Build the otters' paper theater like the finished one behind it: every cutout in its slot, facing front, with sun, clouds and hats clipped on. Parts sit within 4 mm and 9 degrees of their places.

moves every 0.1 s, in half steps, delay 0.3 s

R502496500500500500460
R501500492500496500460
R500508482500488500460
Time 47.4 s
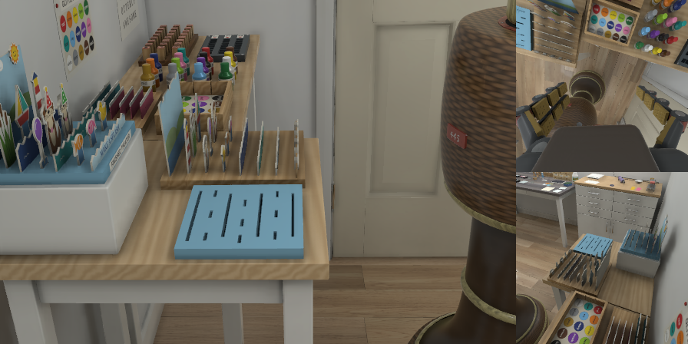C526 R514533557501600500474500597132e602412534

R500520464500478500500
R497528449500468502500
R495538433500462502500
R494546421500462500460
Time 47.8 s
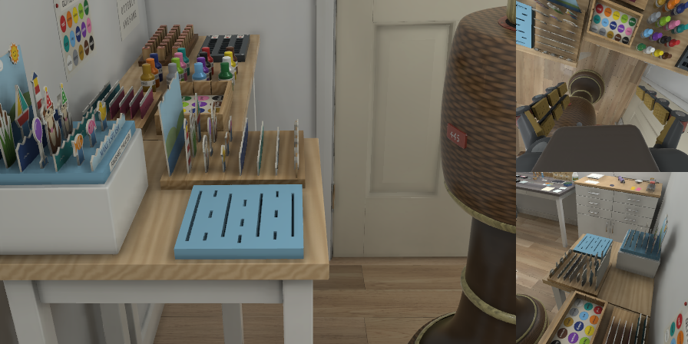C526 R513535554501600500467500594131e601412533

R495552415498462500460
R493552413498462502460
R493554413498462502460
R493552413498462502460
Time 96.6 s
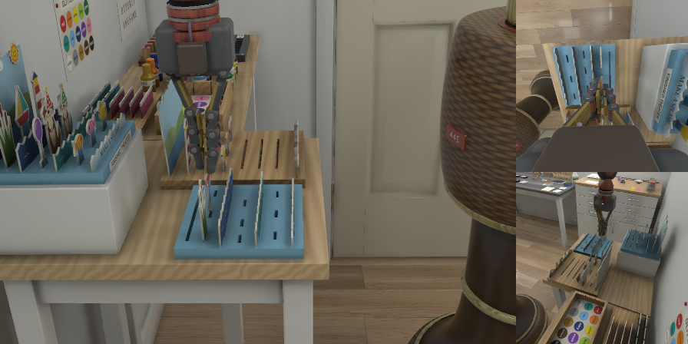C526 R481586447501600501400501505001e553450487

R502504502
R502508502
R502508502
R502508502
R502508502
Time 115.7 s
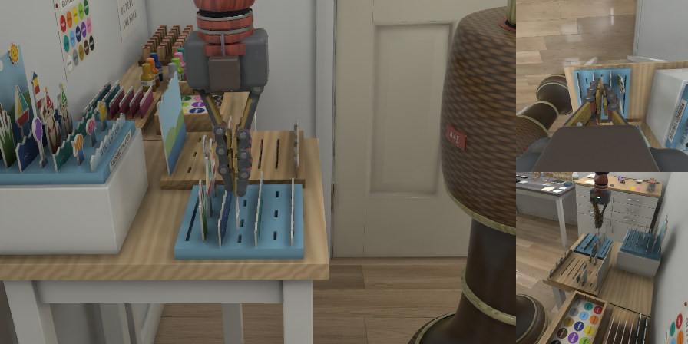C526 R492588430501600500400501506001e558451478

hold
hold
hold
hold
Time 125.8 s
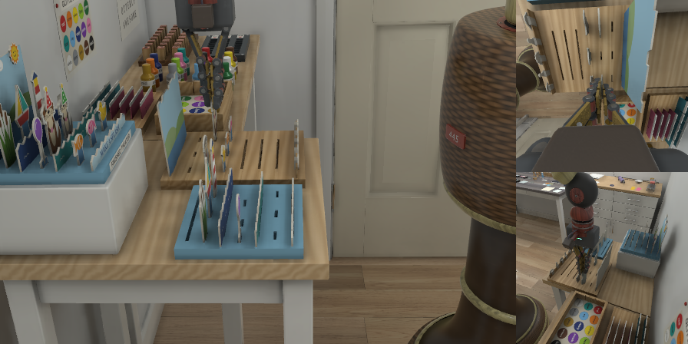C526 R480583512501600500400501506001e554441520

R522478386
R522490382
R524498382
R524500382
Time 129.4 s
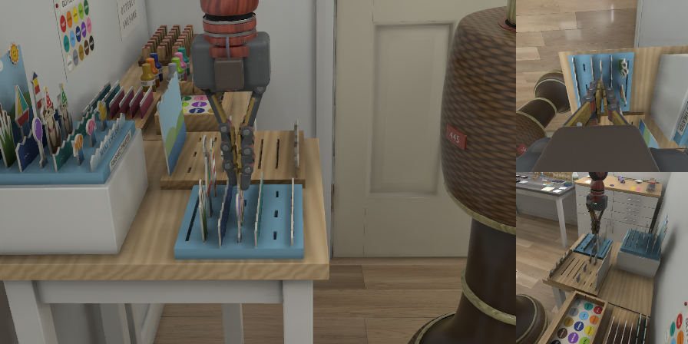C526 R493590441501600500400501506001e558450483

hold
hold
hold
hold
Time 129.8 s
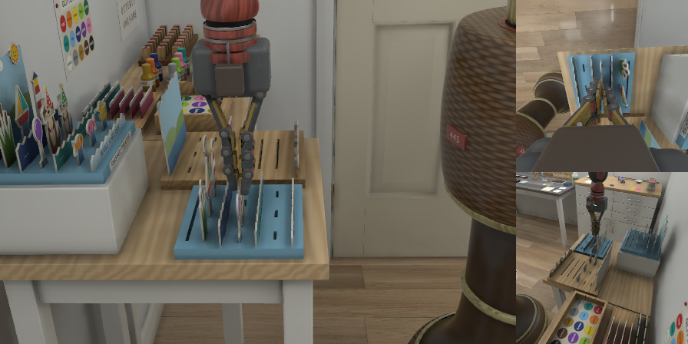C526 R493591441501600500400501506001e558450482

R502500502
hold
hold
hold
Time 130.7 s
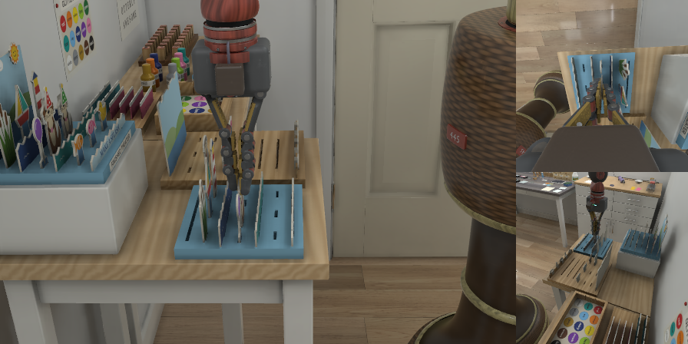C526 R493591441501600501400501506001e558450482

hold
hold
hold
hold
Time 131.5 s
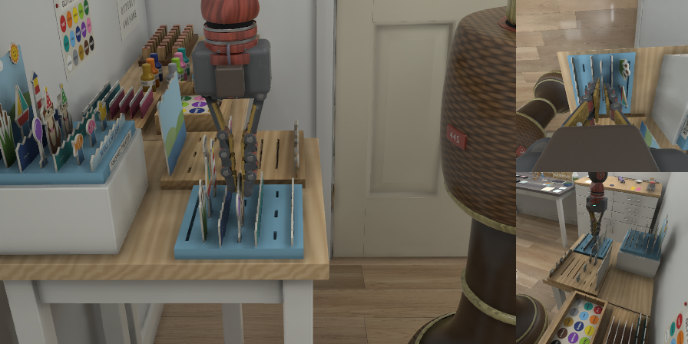C526 R493592441501600501400501506008e557450482

R502480502
R502462502500500500505
R500438504
R501428508
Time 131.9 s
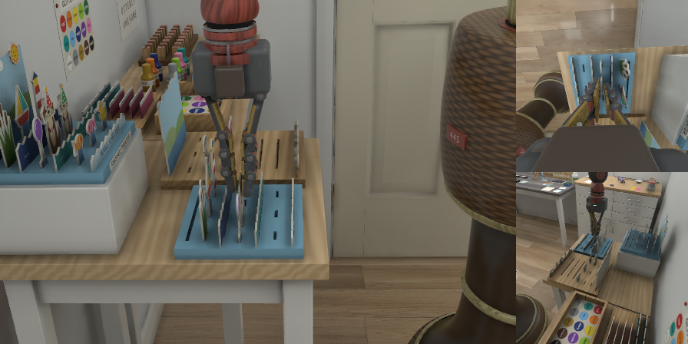C526 R493590441501600501400501506008e558450482

R493432525
R487450549500500500500
R474478578
R466498593
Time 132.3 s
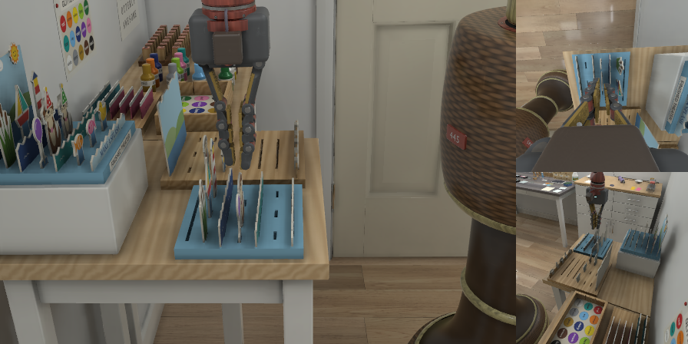C526 R492578443501600501400501506011e562443486

R465512603
R465514603
R467514603
R470518599
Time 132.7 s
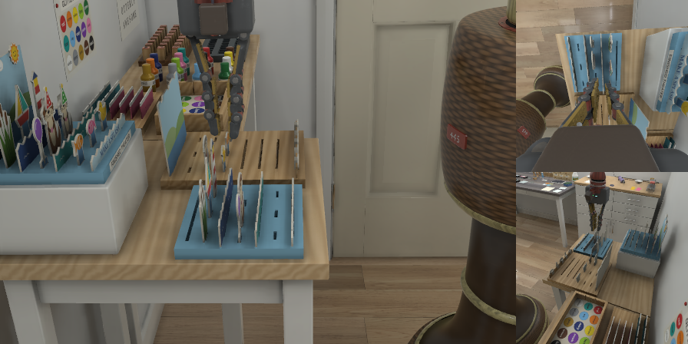C526 R485578461501600500400501506013e560441494

R473524584
R479530566
R488530541
R496526522
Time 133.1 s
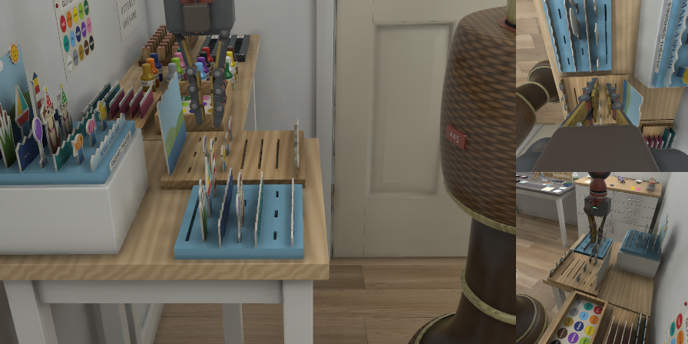C526 R480582478501600500400501506013e555443503

R499516508
R502508504
R502502502
hold
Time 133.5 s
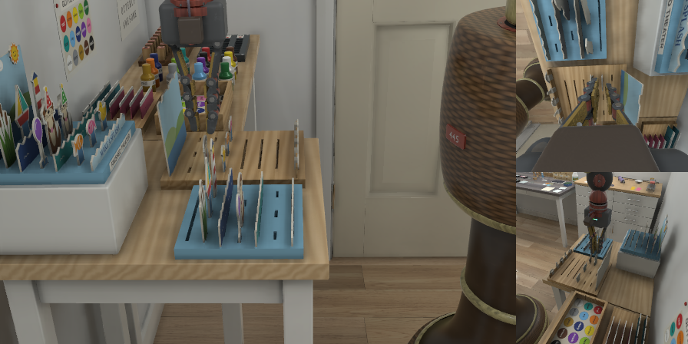C526 R478588484501600500400501505013e552446505

hold
hold
R502508502
R502520502
R502528502
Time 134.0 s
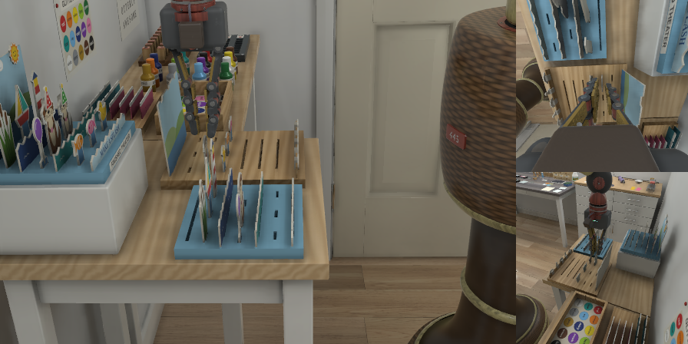C526 R478588484501600500400501506013e551446505

R500522502
R502514502
R502508502
hold
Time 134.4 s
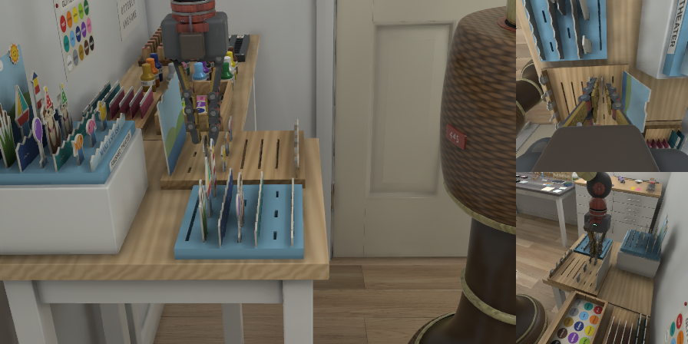C526 R478594483501600501400501506013e549449504

hold
hold
R502496502500500500487
Re488500499
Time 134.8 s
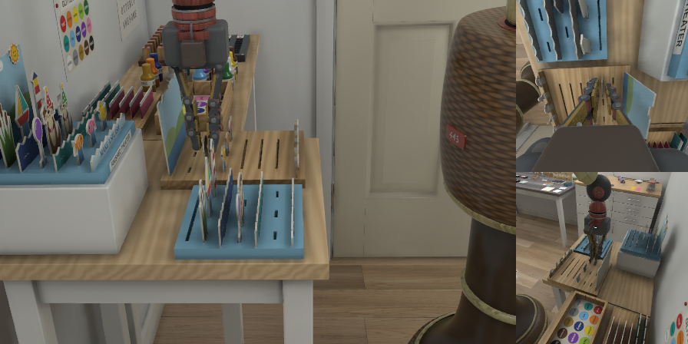C526 R478595483501600501400501506013e549450504

hold
hold
hold
hold
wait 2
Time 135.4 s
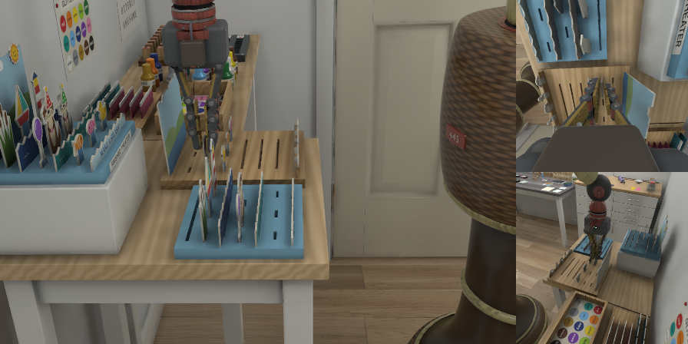C526 R478595483501600501400501506002e548450504

hold
hold
hold
hold
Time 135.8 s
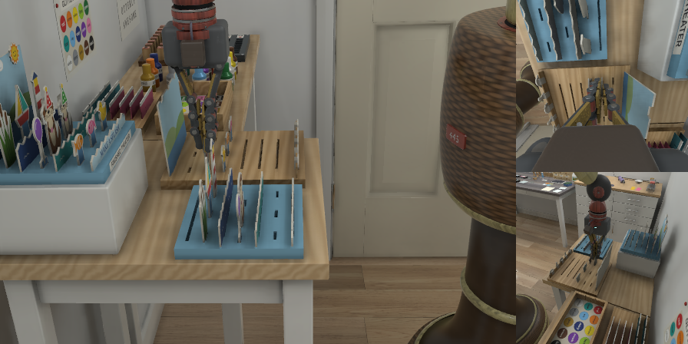C526 R478594483501600501400501506001e548450504

R502480502
R502460502
R502432502
R504416498
R512404483
R522406464
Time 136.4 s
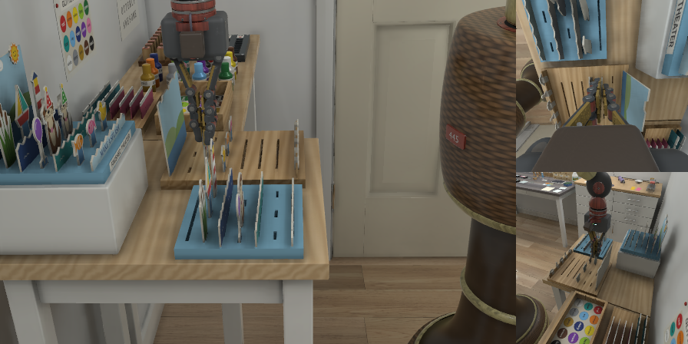C526 R478586483501600500400501506001e551446505

R534424439
R544448420
R551482409
R551508409
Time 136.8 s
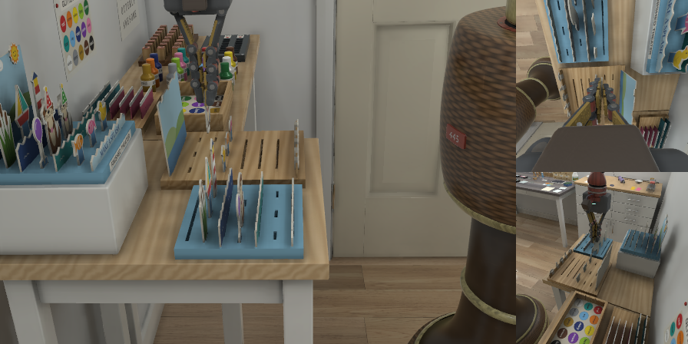C526 R483569475501600501400501506001e560436504

R544542424
R534566445
R521578470
R509574487
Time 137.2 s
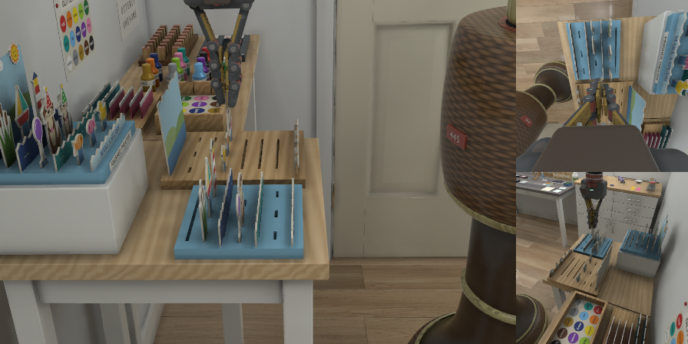C526 R492573458501600502400501506001e564436495

R504558498
R502538502
R502518502
R502508502
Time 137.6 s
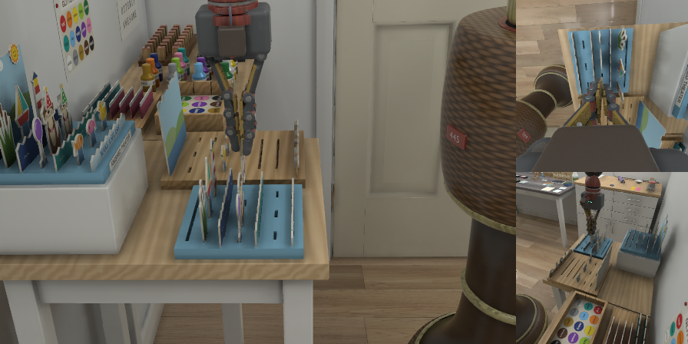C526 R493587454501600501400501506001e560444490

R502502502
hold
hold
hold
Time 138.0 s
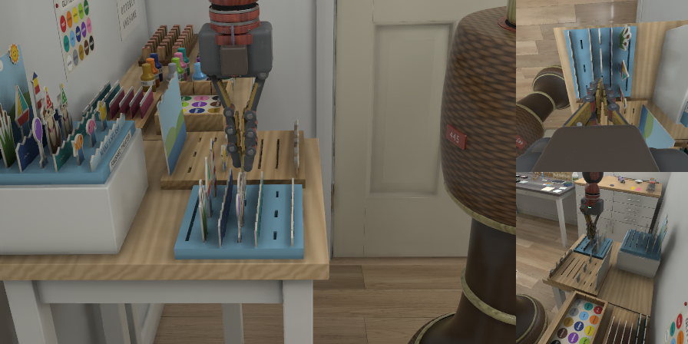C526 R494590454501600501400501506001e559445490

R502502502
R502506502
R502508502
R502506502
R502508502
R502508502
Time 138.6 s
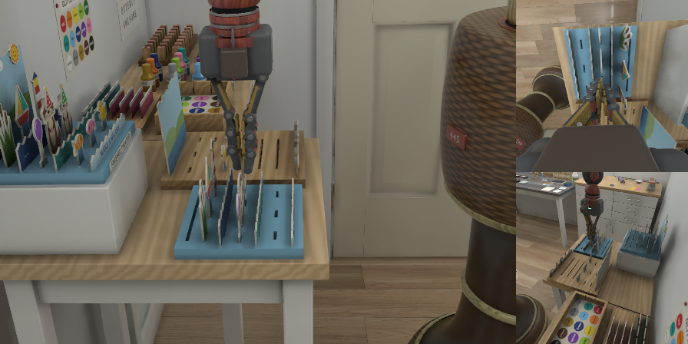C526 R494591454501600501400501506001e558446489

R500508502
R502508502
R502506504
R502504504
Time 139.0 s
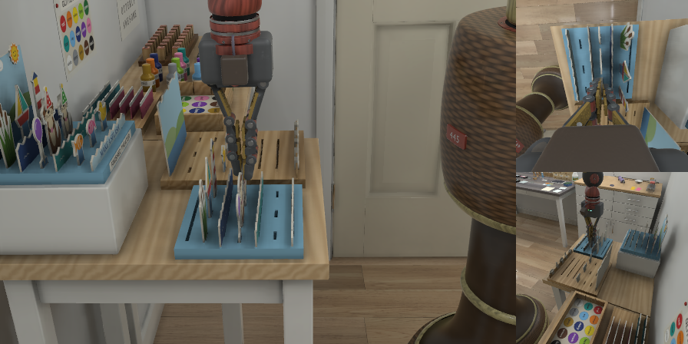C526 R493593454501600501400501506001e557447489

hold
hold
hold
R502498502500500500510
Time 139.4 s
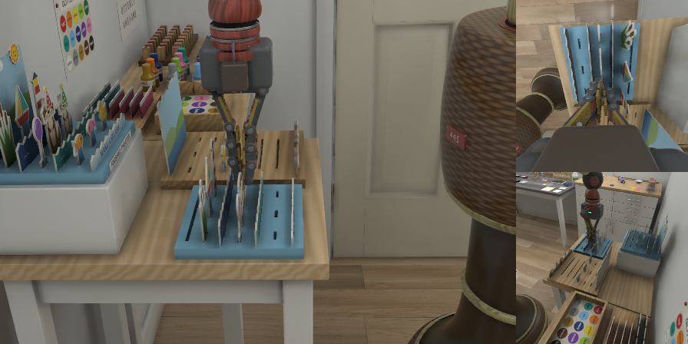C526 R493595454501600501400501506001e557448489

R502498502500500500503
hold
hold
hold
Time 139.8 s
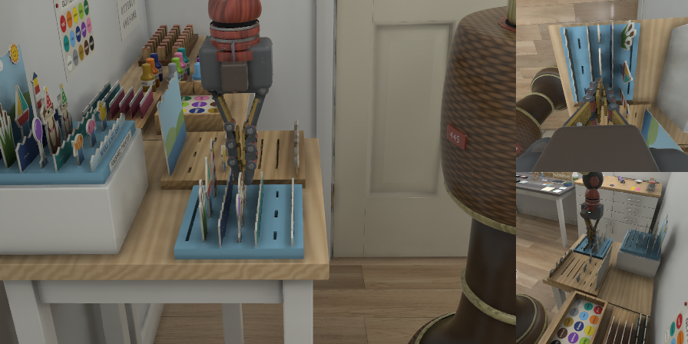C526 R493595454501600501400501506001e557448489

hold
R502496502
hold
hold
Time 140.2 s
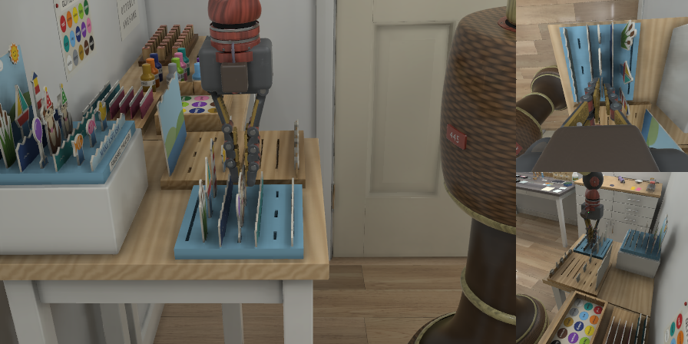C526 R493595454501600501400501506008e556448489

R502480502
R502462502498500500505
R500438502
R501430510
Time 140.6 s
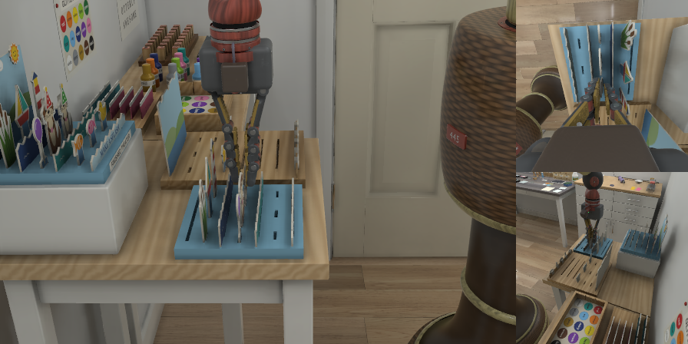C526 R494594455501600501400501506008e557448489

R497434528
R493452552
R486476577
R482498597
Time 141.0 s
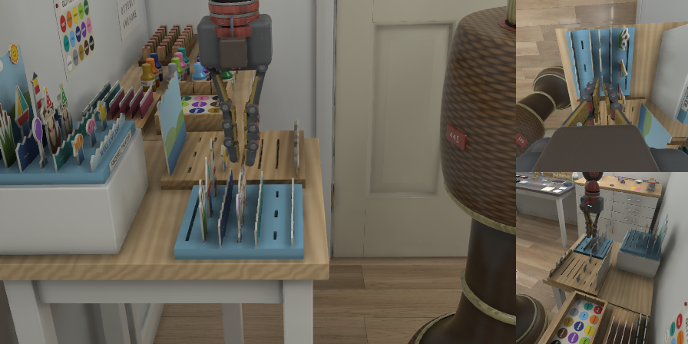C526 R493582456501600500400501506013e562441493

R483510607
R483514609
R483514605
R484518601
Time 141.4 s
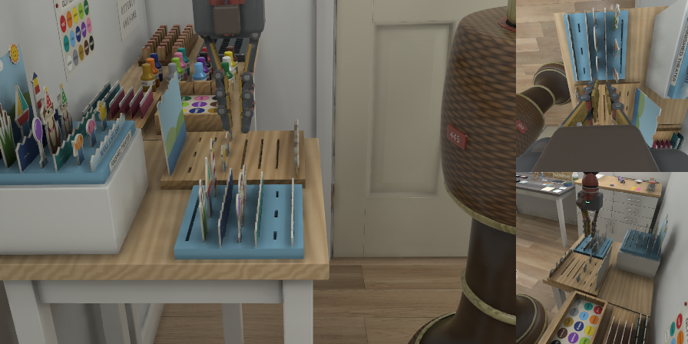C526 R490581474501600499400501506013e561438501

R487524587
R491530569
R496532542
R498526522
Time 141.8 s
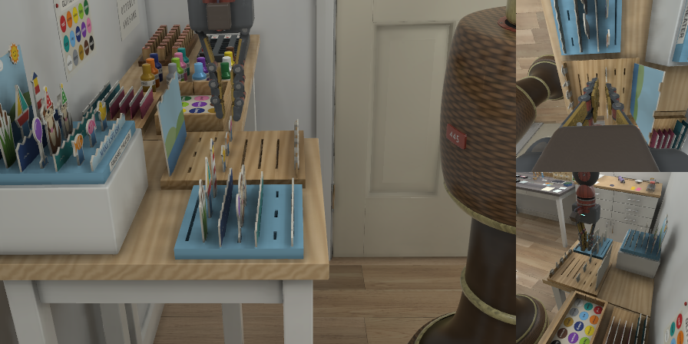C526 R486585493502600499400502506013e557440510

R501516506
R502508502502500502500
hold
hold
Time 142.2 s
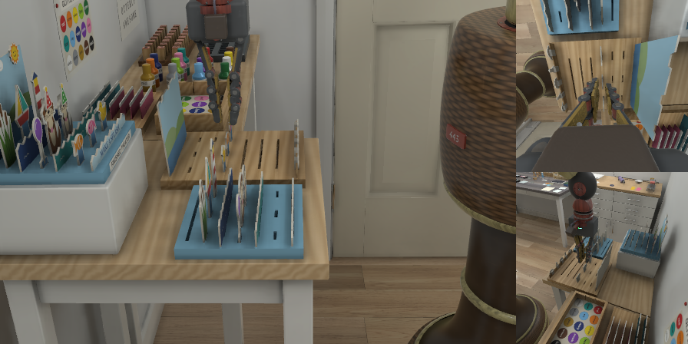C526 R486590499502600500400502506013e554443513

hold
hold
hold
hold
